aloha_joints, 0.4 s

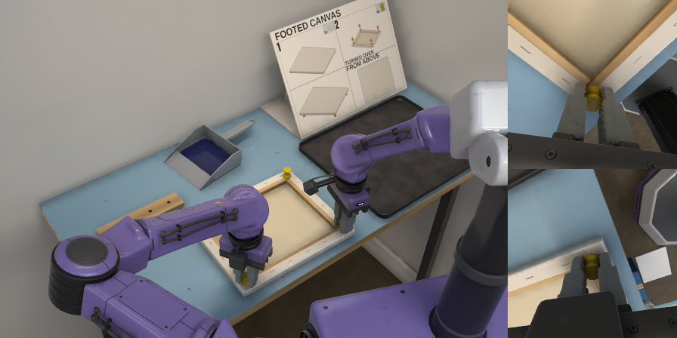R joints 129 -13 17 84 7 -52 120, 534 -61 36, 0 0 -100, -99 -17 0, 18. L joints 105 51 63 117 -64 -85 -129, 438 185 35, 0 0 -100, -60 -80 0, 18. Torso joints 742. Base. Camera -273 330 1005, 72 -16 -68, -23 -97 -1
[1.833, 0.897, 1.093, 2.040, -1.108, -1.492, -2.257, 0.20, 2.257, -0.234, 0.297, 1.467, 0.123, -0.904, 2.091, 0.19, 0.742, 0.000, 0.000, 0.000]

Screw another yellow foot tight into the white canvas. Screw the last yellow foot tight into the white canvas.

[1.837, 0.899, 1.089, 2.043, -1.107, -1.491, -2.237, 0.33, 2.254, -0.230, 0.300, 1.465, 0.116, -0.906, 2.075, 0.33, 0.742, 0.000, 0.000, 0.000]
